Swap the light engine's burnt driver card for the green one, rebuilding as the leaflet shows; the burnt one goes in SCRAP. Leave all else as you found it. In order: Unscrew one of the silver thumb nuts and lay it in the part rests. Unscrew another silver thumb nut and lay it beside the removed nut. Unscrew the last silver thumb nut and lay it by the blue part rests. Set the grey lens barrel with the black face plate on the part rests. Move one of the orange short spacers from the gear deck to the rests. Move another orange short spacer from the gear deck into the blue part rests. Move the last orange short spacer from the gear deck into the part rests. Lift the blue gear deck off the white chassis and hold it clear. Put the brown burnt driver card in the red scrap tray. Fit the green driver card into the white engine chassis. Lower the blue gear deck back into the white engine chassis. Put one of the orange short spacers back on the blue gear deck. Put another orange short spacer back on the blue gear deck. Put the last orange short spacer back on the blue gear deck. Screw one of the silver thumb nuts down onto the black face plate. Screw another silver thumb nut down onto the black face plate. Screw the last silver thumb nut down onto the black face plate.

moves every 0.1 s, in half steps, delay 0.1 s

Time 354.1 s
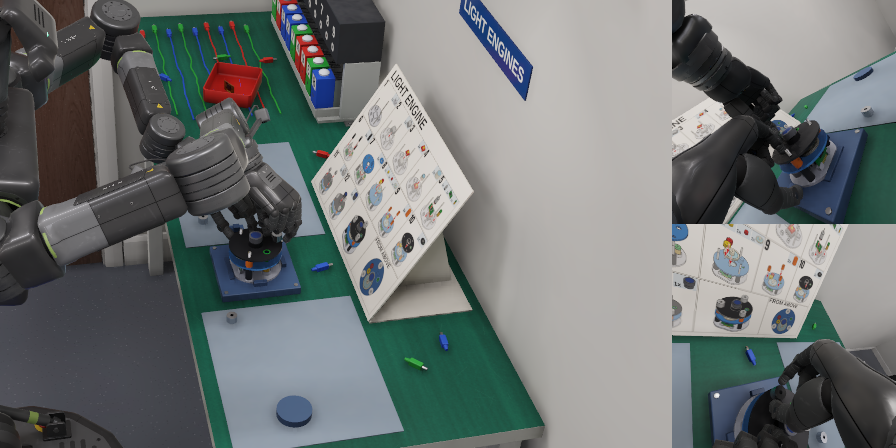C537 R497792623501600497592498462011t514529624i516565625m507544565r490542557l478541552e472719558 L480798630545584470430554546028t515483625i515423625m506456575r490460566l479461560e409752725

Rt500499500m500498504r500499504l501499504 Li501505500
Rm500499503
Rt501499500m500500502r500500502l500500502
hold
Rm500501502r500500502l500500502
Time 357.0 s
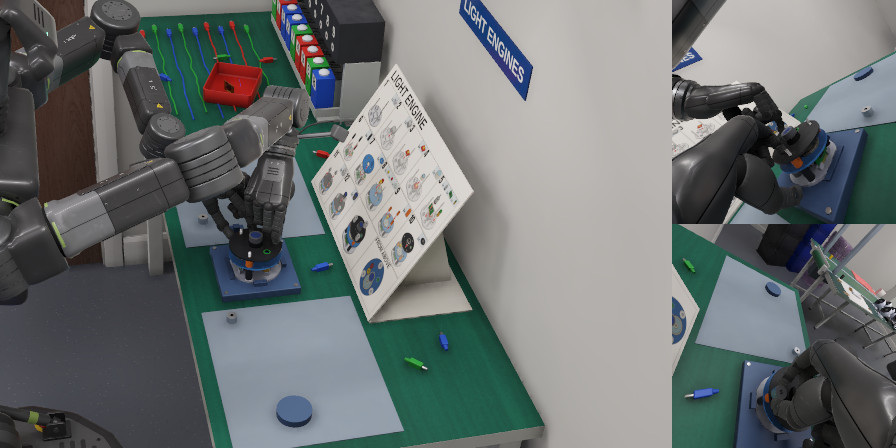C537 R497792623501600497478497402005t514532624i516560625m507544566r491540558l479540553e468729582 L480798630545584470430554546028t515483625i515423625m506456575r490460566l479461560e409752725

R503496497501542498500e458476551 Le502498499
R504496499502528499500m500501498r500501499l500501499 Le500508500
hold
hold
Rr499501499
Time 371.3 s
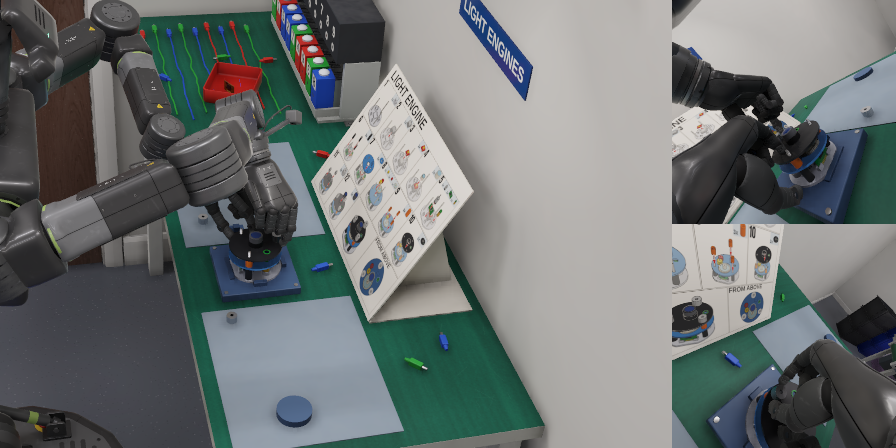C537 R497792623501600498566498425013t515528624i515566626m507545564r490542557l478541551e470722570 L480798630545584470430554546028t515483625i515423625m506456575r490460566l479461560e409753726

R497498497499404502500m500497506r500499506l501499505
R497498497501438502500m499499506
R499498498500474500500m499500505r500499505l500500503
Rr500500502
Rr500500502l500500502 Li501505500
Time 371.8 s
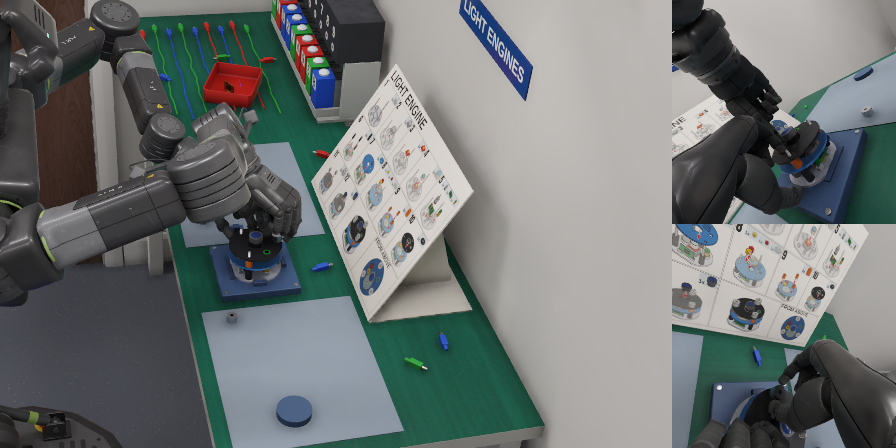C537 R497792623501600497595498470012t515528624i515566626m506543573r490540565l478539558e472719556 L480798630545584470430554546028t515483625i515423625m506456575r490460566l479461560e409753726

hold
Rt500505500i500493500
Li501505499
Rt500505500i500492499
Rt500501500
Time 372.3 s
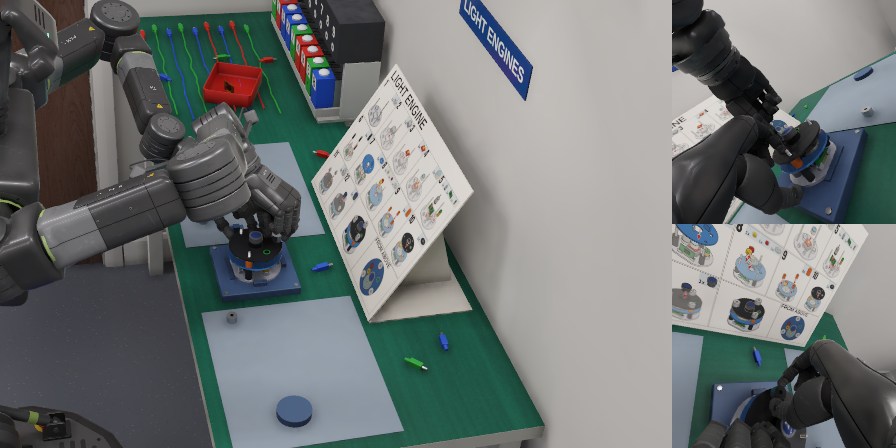C537 R497792623502600497595498470006t515531625i515561626m506543574r490540566l478540559e472719556 L480798630545584470430554546028t515483625i515423625m506456575r490460566l479461560e409753726

Rt500506498i501492497m500500499r500500499
R499500498t501510497i502488496m500500497r500500497l501500498
R499500498502522499500t501513496i502487496
R499500498502560499500m500500497r500500497l501500497e495510549
R498498499501588498500m500500497r500500497
R498498499501600498500t502511497m500500497r500500497l500500498
R498498499501600498500t503512497m500500497r500500497l500500498e499548565 Li500505500
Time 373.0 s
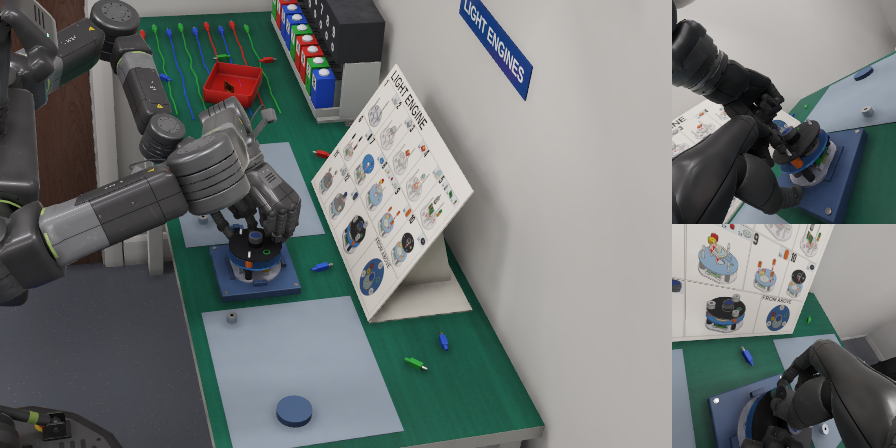C537 R497792623501600498579498439005t513532624i516559626m506544570r490540562l479540556e471721564 L480798630545584470430554546028t515483625i515423625m506456575r490460566l479461560e409753726

R499498498501600498500e506570552
R499500498501600498500m500500497r500501497l500501498e495546551
R499500496501602498500e482514557
R499498498501590498500t504511497m500500497l500501498e475490551
R499498498499570498500m500500497r499501498l500501498e472484541
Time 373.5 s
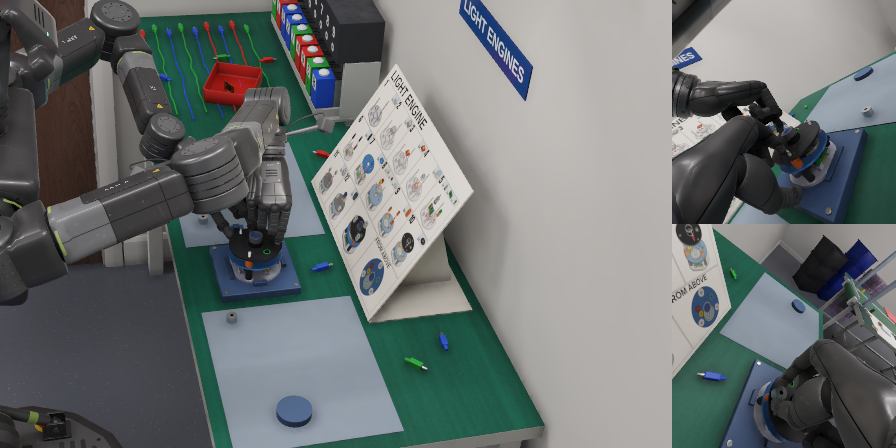C537 R497792623501600497505497400005t513532624i516559626m506544566r490541558l479541553e470731578 L480798630545584470430554546028t515483625i515424625m506456575r490460566l479461560e409753726

R499500498499552498500e463470546
R499500496501546498500e458462551
R499498498501542498500i502489496m500501499r500502499e459472549
R499498498502526499500 Li501504500
Re489502513
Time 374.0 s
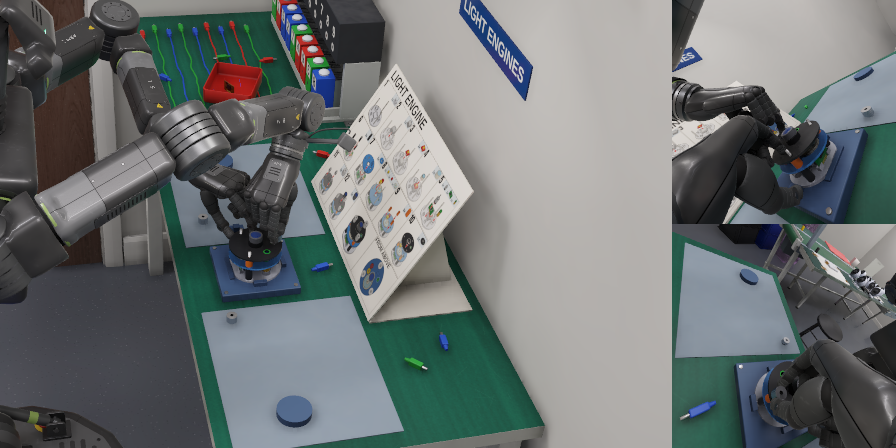C537 R497792623502600497456498410005t514532624i516559626m506544563r490542556l478542551e461724589 L480798630545584470430554546028t515483625i515424625m506456575r490460566l479461560e409752725

hold
hold
hold
Rt502505499i501495499
R499498498500494500500t500499500i500501500
R499498496501462502500e508492485
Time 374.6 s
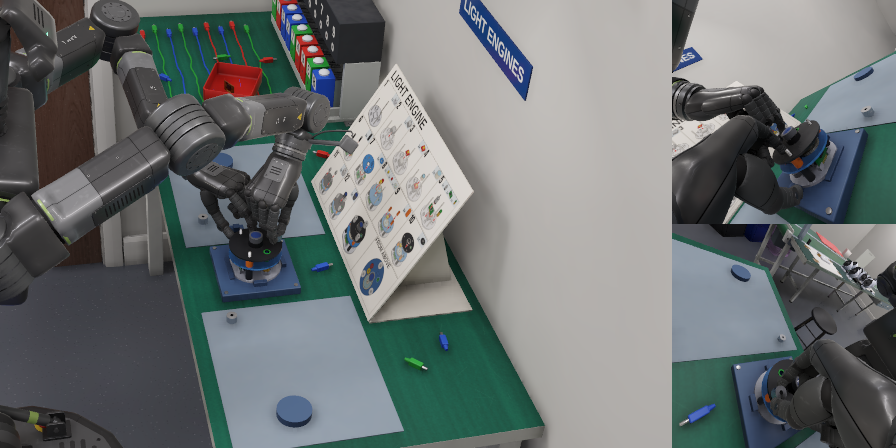C537 R497792623501600497453498412005t514532624i516560626m506545563r490543556l478542551e460723591 L480798630545584470430554546028t515483625i515423626m506456575r490460566l479461560e409753725

R499498496499426502500t500498500i500501500e516484467
R499498496499402502500t500498500i500501500e527484447
R498498499499398502500t500497500i500503500e534496437
R498498499501398502500t500496500i499505500m500500502r500499502l500499503e544512428
R499498498501398502500t500499500m500499507r500498506e545522421 Le502500499
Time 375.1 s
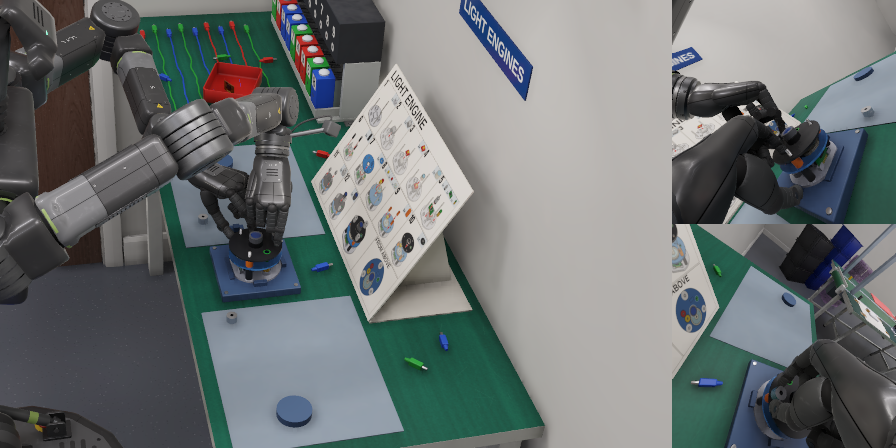C537 R497792622501600497510497401010t514529625i516562626m506545563r490543556l478542551e465721581 L480798630545584470430554546028t515483625i515423626m506456575r490460566l479461560e409753725

R503496497501400502500t501500500m500499505r500498504l501498506
R501498498498398501500t501501500i500500499m500499507r500497504
R499496498498398501500m500500505r500498504l500500503e517490425
R498498499499406502500m500500505l500500502 Li500504500
R499498496501438502500l500500502 Li500504499
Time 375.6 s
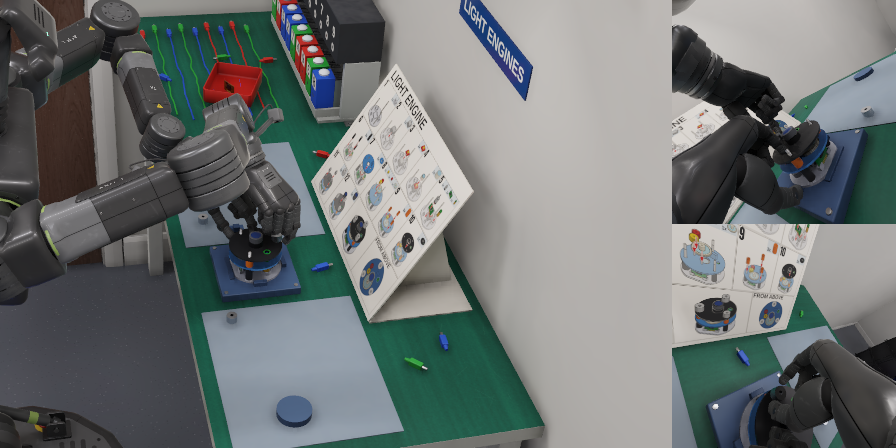C537 R497792623501600497583497445012t515527625i515566625m506543571r490539562l479539557e472721563 L480798630545584470430554546028t515483625i515423626m506456575r490460566l479461560e409753725

R499500498500474500500r500500502
Rr500501501
Rr500501501
Rr500501501
Rt500506500i500496500
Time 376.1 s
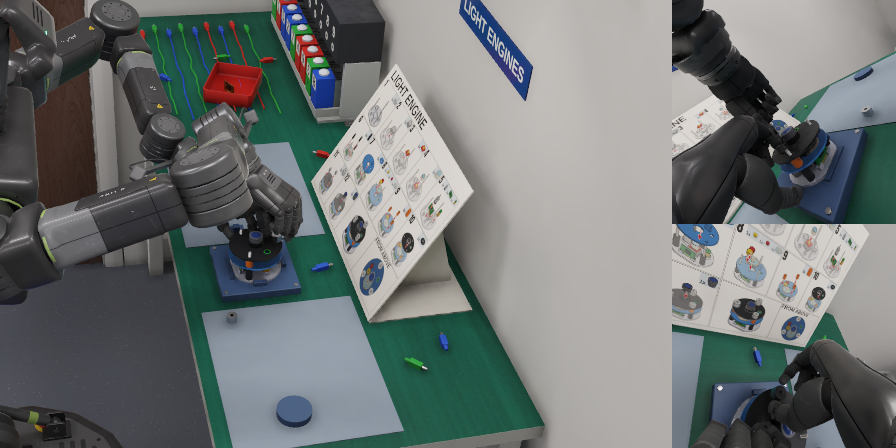C537 R497792623501600497595498470012t515527625i515566625m506543574r490540565l478539559e473721556 L480798630545584470430554546029t515483625i515423625m506456575r490460566l479461560e409752725

hold
Ri500496500
Rt500500499i500496500
Ri500496500 Li500505500
R499500498500502500500t500503499i500499500
R498500499500522500500t501508499i501496499m500500499r500500499l501500499
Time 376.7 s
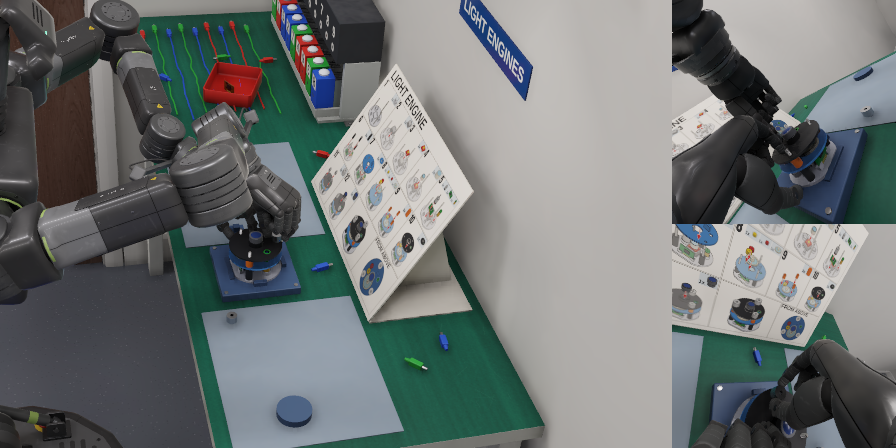C537 R497792623502600497595498470007t515530624i515561626m506543574r490540566l478539559e473721556 L480798630545584470430554546029t515483625i515423625m506456575r490460566l479461560e409752725

R498500499502560499500t501513497i501492497m500500497r500500497l501500497
R499498498501590498500t501513496i501490496e492516569
R499498498501602498500t502512497m500500497r500500497
R499498498501602496500t503512497i502490497m500500497r500500497l500500498
R499498498501602498500m500500497l501500498e498554554 Li501505500
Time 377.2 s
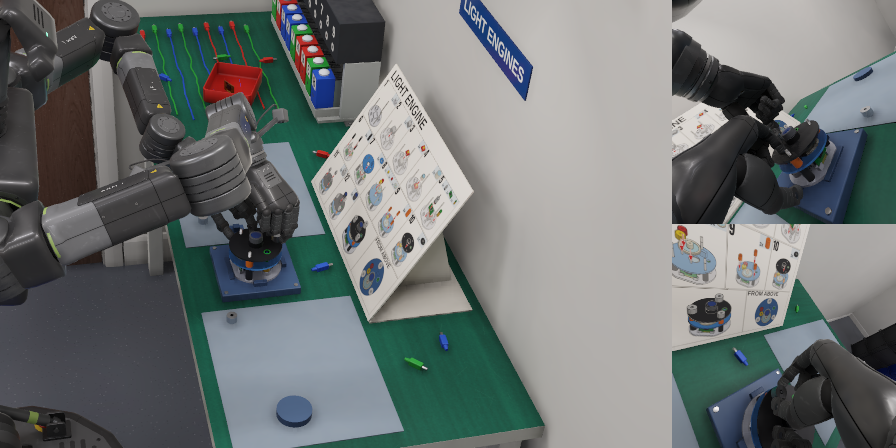C537 R497793623501600498567497426004t514533624i516560625m506544571r490540563l479539557e472724567 L480798630545584470430554546029t515483625i514423625m506456575r490460566l479461560e409753726

R499498496501602498500m500500497r500500497l501501498e492538554
R499500496501602498500m500500497r500500497l500501498e482514555
R499498496499594496500e473492553
R499498496499576498500m500500497r500501497l500500498e464472549
R499500496502560499500e455458554
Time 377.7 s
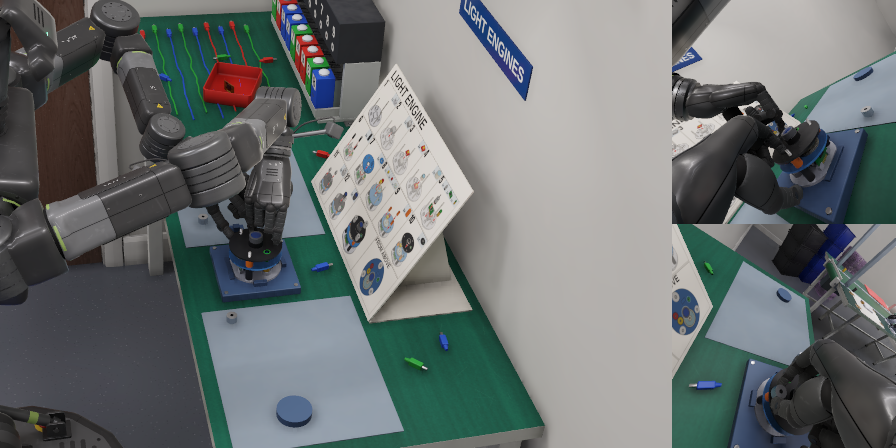C537 R496793623501600497487497401004t514533624i516560625m507544566r490540559l479541553e469730580 L480798630545584470430554546029t515483625i515423626m506456575r490460566l479461560e409753725

R501498498502552499500m500501497l500501498e452468559
R504496499502536499500e468490542
R504496499502518499500t504512497r499501499
hold
hold
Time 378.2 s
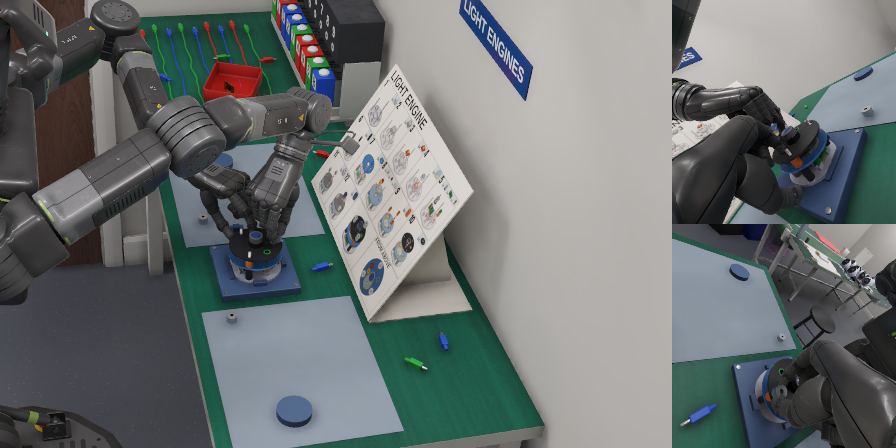C537 R497792623501600497451498413004t514534624i516561625m507545563r490541556l478541551e460725591 L480798630545584470430554546029t515483625i515423626m506456575r490460566l479461560e409753725

Rt505510497r500502499
hold
Rt504508498i501491497r500501500
Rt501503499i500496499r500499500
R499498496500494500500t499500500i500501500
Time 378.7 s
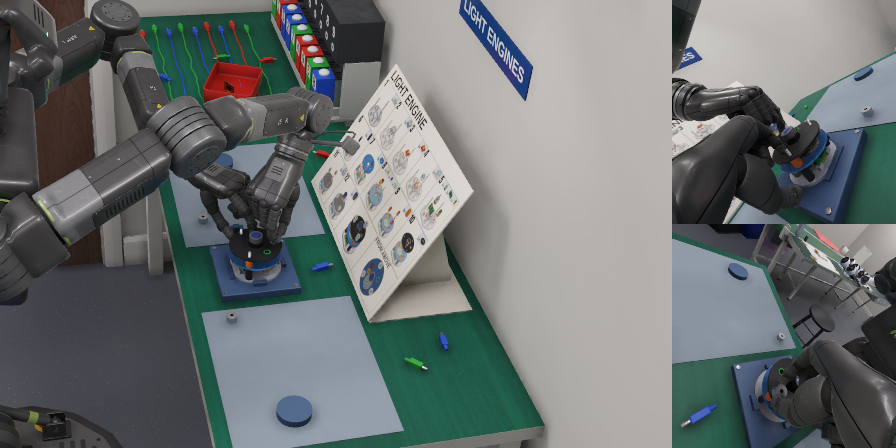C537 R497792623501600497450498413004t514534624i516562626m507545563r490543556l478542551e460725591 L480798630545584470430554546029t515483625i515423626m506456575r490460566l479461560e409753725

R496498495500464500500t499499500i500501500r500499500e503484487
R495500495499428502500t500498500i500501500e510478468 Li501505499
R495500495499402502500t500498500i500502500e523480450
R497500497499396502500t500497500i500503500e536496436
R499496498499396502500i500502500e540506429
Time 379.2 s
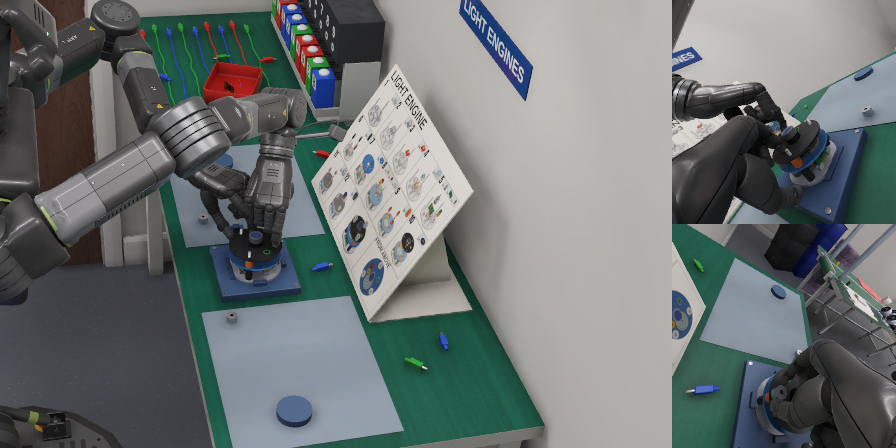C537 R497793622501600497498497400010t514530625i516564626m507545563r490542556l478542551e462721585 L480798630545584470430554546029t515483625i515423625m506456575r490460566l479461560e409753725

R500496500499398502500t500498499e546520425
R500498500501398502500m500500502r500500502l500499501 Li500506500
R500498500501396502500t501499500m500499505r500498503l500499504
R499496498498396501500m500500506r500499506l500499503
R497498497499402502500i499500500m500499504r500499504l501499505
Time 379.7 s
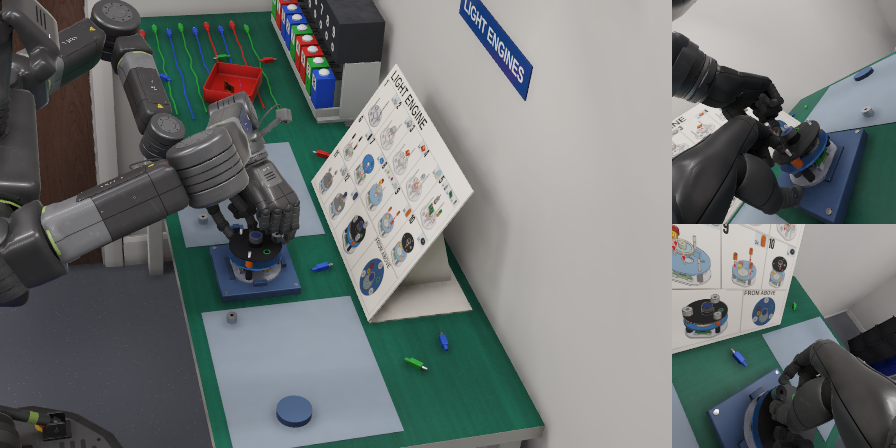C537 R497792623501600497577498436012t514528624i516566626m507544566r490541558l478540553e471721567 L480798630545584470430554546028t515483625i515424625m506456575r490460566l479461560e409753726

R499498496501434502500m500498504l501499504
Rm500499504r500500502l501499504
Rm499500505r500500502 Li501505500
R498498501r500500502l500500502
Rr500500502
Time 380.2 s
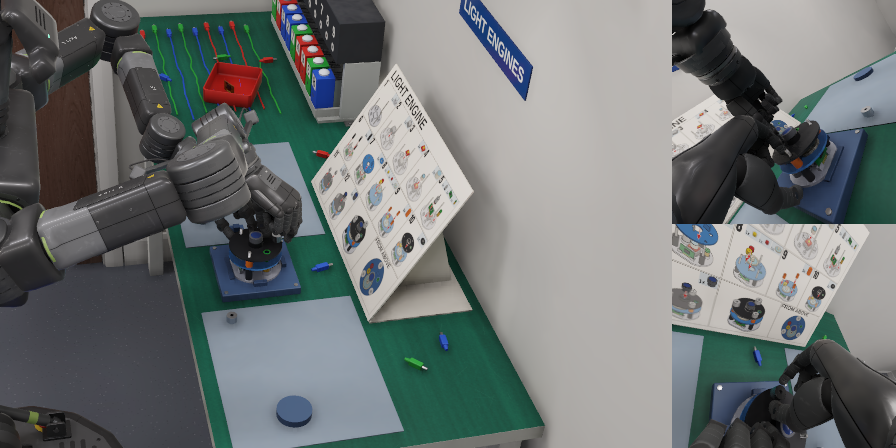C537 R497792623501600498595498470012t515528624i515566626m506543573r490540563l479539559e472719556 L480798630545584470430554546028t515483625i515423626m506456575r490460566l479461560e409753726

Rr500500502
Rt500503500i500496500r500500502
Rt501505500i501494500
R499500496i501493500 Li501505499
Rt500505500i501493500
Rt500502499i500496499
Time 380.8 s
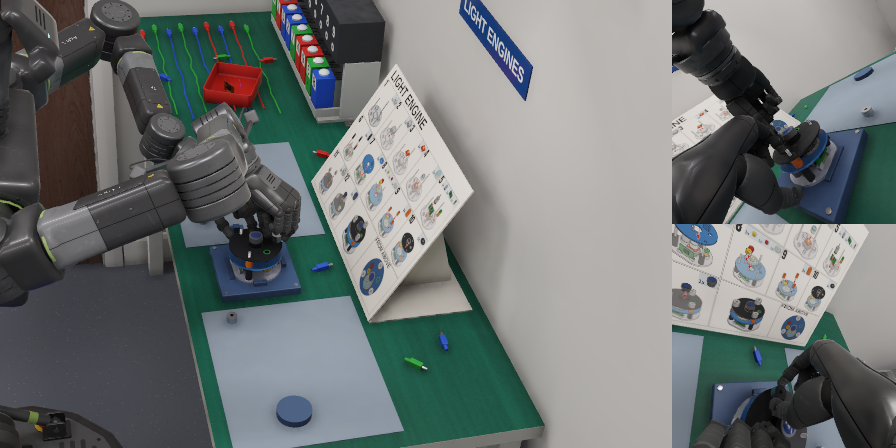C537 R497792623501600498595498469006t515531625i516561626m506543574r490540566l479539560e472719556 L480798630545584470430554546028t515483625i515423625m506456575r490460566l479461560e409753726

Rt500506498i501493497m500500499r500500499l500500499 Li500505499
R499500498500504500500t501511497i502489496m501500497r500500497l501500497
R499500498499536498500t501512497i502488496 L498504499
R498498499499572498500m500500497r500500497e493512564 Li500505500
R498498499501596498500t501512496m500500497r500500497l500500498
R499498498501600498500m500500497l500500498
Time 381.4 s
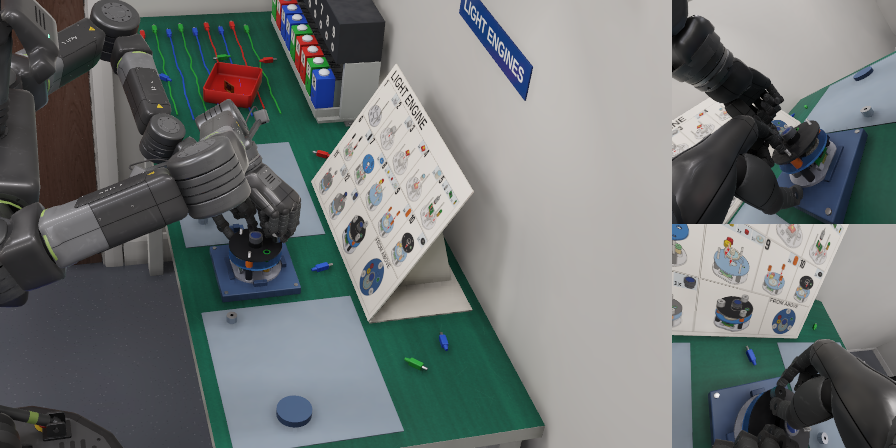C537 R497793622501600497585498448004t514532624i516559625m507543571r490540563l479539557e472721562 L480798630545584470430554546029t515483625i515423625m506456575r490460566l479461560e409753726

R499498498501600498500m500500497r500500497l500500498e503558555
R499498498501600498500m500500497r500500497l501501498
R499500496501600498500e493538550
R499498496501598496500t504512497m500500497r500501498l500501498e480504553
R498498499499584498500e473488551 Li501505500
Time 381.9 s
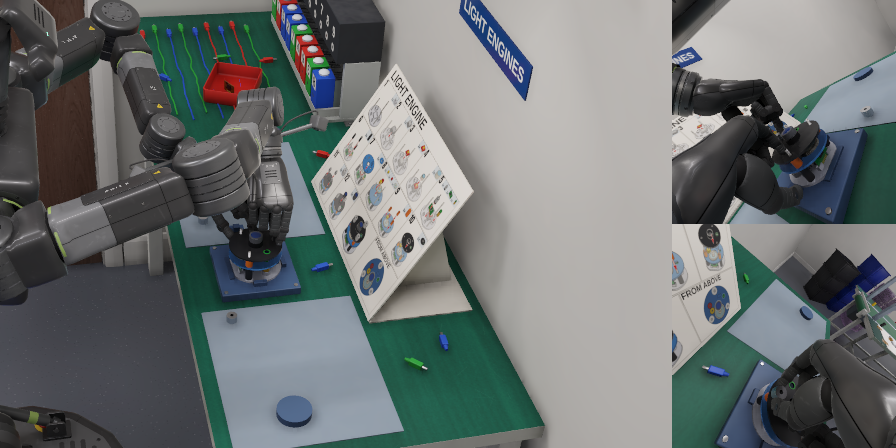C537 R497793623501600498516497401004t513532624i516559626m507544567r490540559l479540554e471731576 L480798630545584470430554546028t515483625i515423625m506456575r490460566l479461560e409753725

R498498499499566498500e463470547
R499500496502554499500m500501498r499501498l500501498e457460553
R499498498501548498500e454466552
R501496498501534498500e469484538
R499498498502514499500r500502499
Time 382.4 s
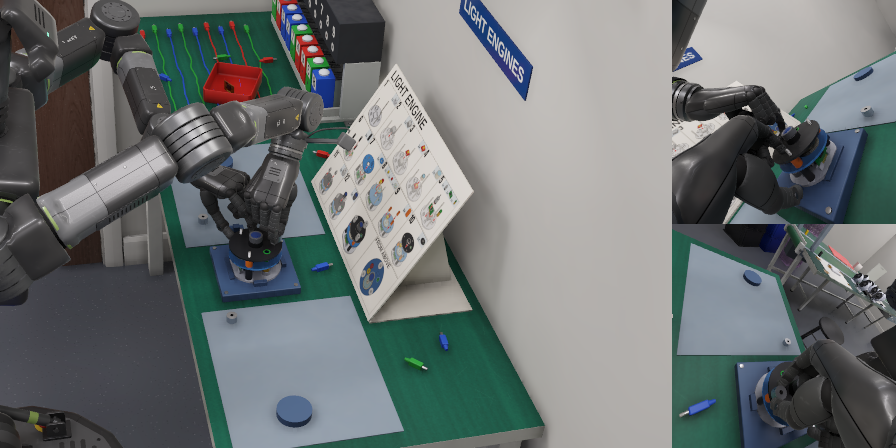C537 R496793623501600497458498409005t514532624i516559626m507545563r490541556l478541551e462724589 L480798631545584470430554546029t515483625i515423626m506456575r490460566l479461560e409753725

hold
hold
hold
Rt502506498i500494498
R499496496500494500500t500501500i500499500
R499498496500462500500t500499500i500501500e503488489
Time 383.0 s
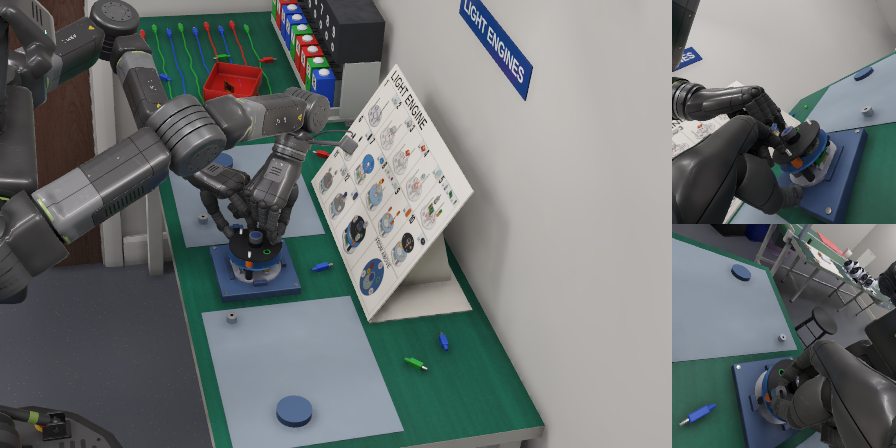C537 R497793623501600497453498412005t514532624i516560626m507545563r490543556l478542551e460723590 L480798630545584470430554546028t515483625i515423626m506456575r490460566l479461560e409752725

R499498496499426502500t500499500i500501500e509480473
R499498496499404502500t500498500i500502500e519478455
R499496498499400502500t500498500i500503500e524482444 Li501506499
R498498499499398502500t500497500i500504500e533496433
R499498498499400502500e539510425
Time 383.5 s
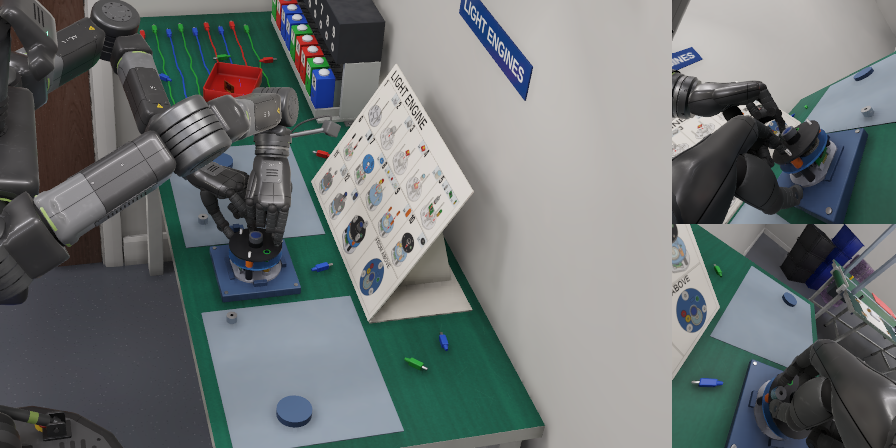C537 R497792622501600497510497401010t514529624i516563626m507545563r490543556l478542551e463719582 L480798630545584470430554546028t515483625i515423625m506456575r490460566l479461560e409753725

R499498498499400502500t501500500m500499503r500499502l500499501e536510426
R501498498501402502500m500500506r500498506l500498505e527502424
R500498500501400502500m500500506r500499505l500499504
R499498498498406501500i499500500m500500504r500497504l501498504 Li500505500
R499496498498438501500r500498504l501499504
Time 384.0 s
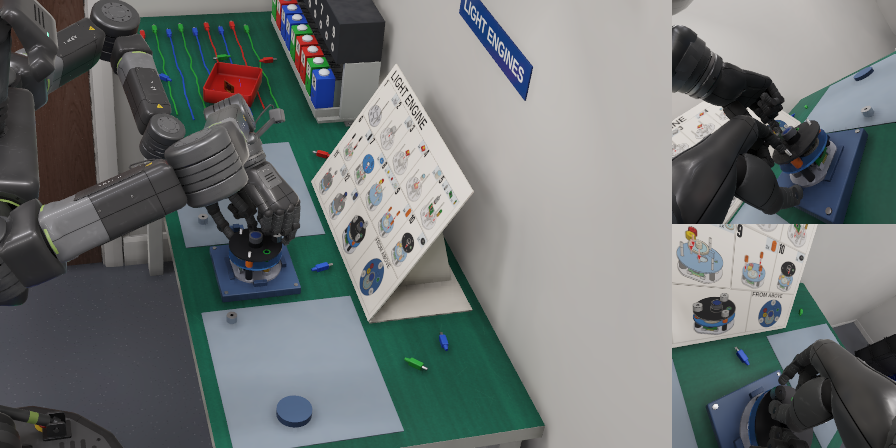C537 R497793623501600498582498443012t515528624i516566626m507544568r490541560l478540555e471719563 L480798630545584470430554546029t515483625i515423625m506456575r490460566l479461560e409753726

R497498497500474500500m500500502l501499504
hold
R499498498m500500502r500500502
Rm499500502r500501501
Rt500505500i501493500m499500503r500501501
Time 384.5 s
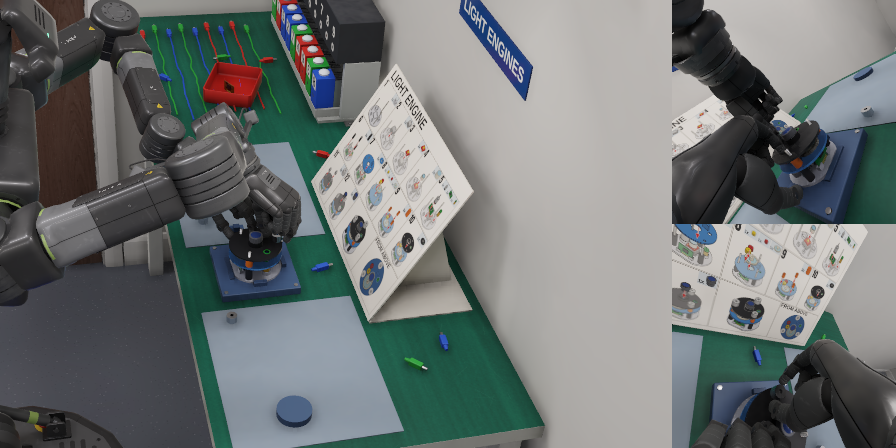C537 R496792623501600497595498469012t515528624i515566626m507544571r490539565l479539559e472718557 L480798630545584470430554546028t515483625i515423625m506456575r490460566l479461560e409753726

R499498498r500501501
Rt500505500i501492500m500500502
Rt500501499i500497499
R499500498500502500500t501506498i501493497m500500499r500500499 Li501505500
Rt501510497i501489496m500500497r500500497l500501498
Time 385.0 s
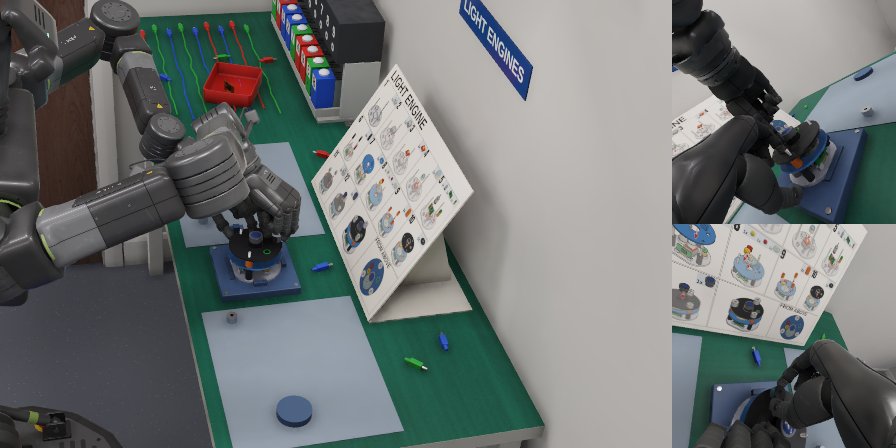C537 R497792623501600497595498468007t515531625i516561626m506544574r490540566l479539559e472718557 L480798630545584470430554546028t515483625i515423625m506456575r490460566l479461560e409753726

R499500498500522500500t501513497i502487496l501500497
R499498498501558498500i502488496m500500497r500500497l501500497
R499498498501588498500m500500497r500500497l501500498e492518569
R498498501501600498500t503512496m500500497r500500497l500500498 Li501505499
R498498501501600498500m500500497r500500497l500500498e503558557
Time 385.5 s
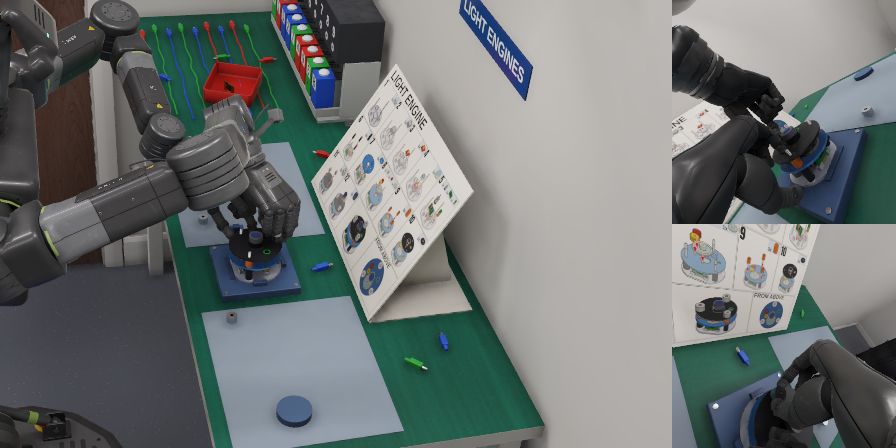C537 R497792623501600497573497432005t513532624i516559625m506544570r490540562l479539556e471721565 L480798631545584470430554546028t515483625i515423626m506456575r490460566l479461560e409753726

R499498498501600498500e509576549
R501500496501602498500m500500497r500501497l500501498e497550551
R499498496501600496500e481512553
R499498496501590496500t505512497m500500497l500501498e476492548
R499498496501572498500m500500497r499501498e471476543
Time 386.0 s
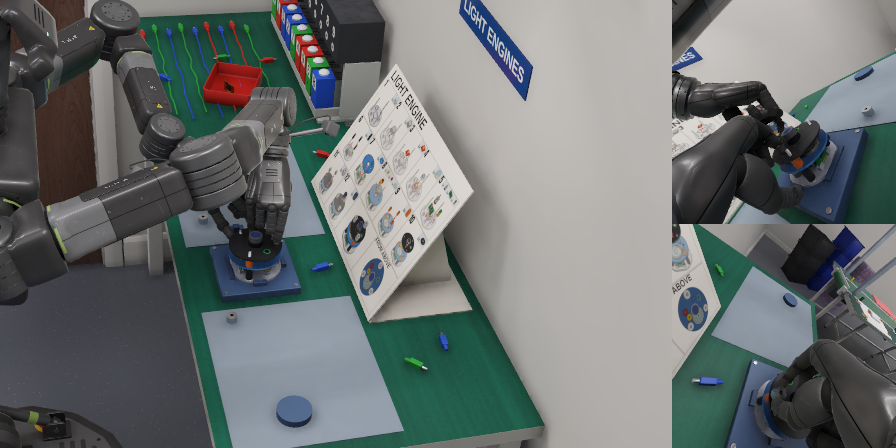C537 R496793623501600497495497400005t513532624i516559625m506544566r491541558l479540553e470731578 L480798631545584470430554546028t515483625i515423625m506456575r490460566l479461560e409753726

R499500496502558499500e459460553 Li500505500
R501498498502550499500e452464559
R506496498502538499500i501490497m500501499r500502499l500501499e463484547
R504496499502520499500
hold
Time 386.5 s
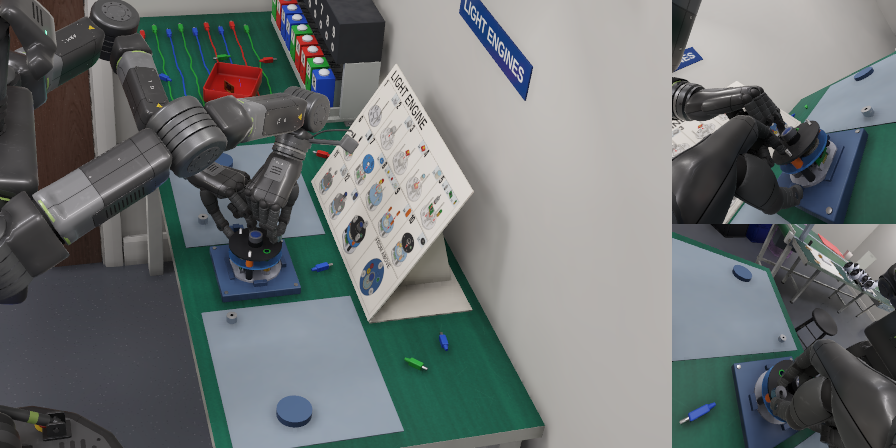C537 R497792623501600497452498412005t514532624i516560626m506545563r490542556l478541551e461724590 L480798631545584470430554546028t515483625i515424625m506456575r490460566l479461560e409752725

hold
hold
R501498496t502508498i501490497 Li501504500
R501498496499492498500t501503499i501497499
R498498494500460500500t500499500i500501500e503484489
R498498494499424502500t500499500i500501500e514480467
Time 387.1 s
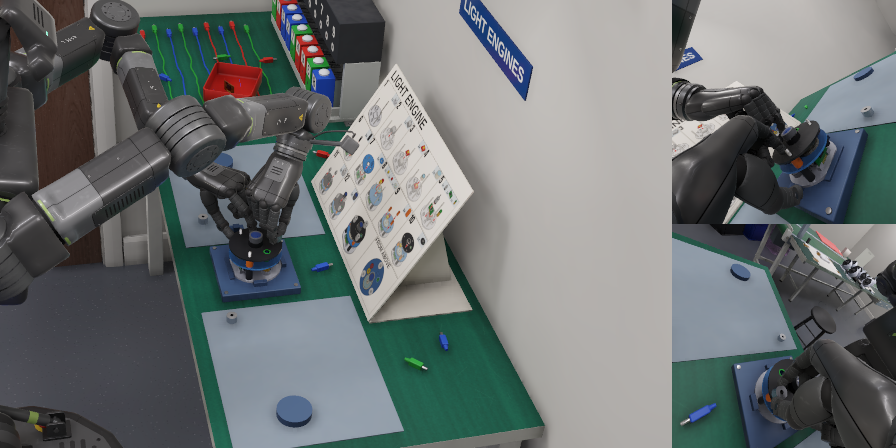C537 R497792623501600497454498411006t514532624i515561626m506545563r490543556l478541551e460724591 L480798630545584470430554546028t515483625i515423625m506456575r490460566l479461560e409753725

R499498496499402502500t500498500i499502500e527484447
R499498496499398502500t500498500i500503500e536496436
R498500499499396502500t500497500i500504500e542510428
R499498498501396502500i500503500e545518423
R500500500501398502500
